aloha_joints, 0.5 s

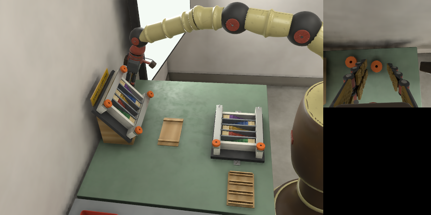R joints 11 63 12 38 4 50 -14, 924 -156 39, 28 0 -96, 1 -100 0, 49. Torso joints 181. Base. Camera 451 1081 1022, 20 -73 -65, -98 -19 -8
[0.192, 1.106, 0.212, 0.663, 0.077, 0.873, -0.239, 0.37, 0.181, 0.000, 0.000, 0.000]

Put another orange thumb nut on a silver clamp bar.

[0.193, 1.110, 0.220, 0.666, 0.078, 0.855, -0.243, 0.37, 0.181, 0.000, 0.000, 0.000]
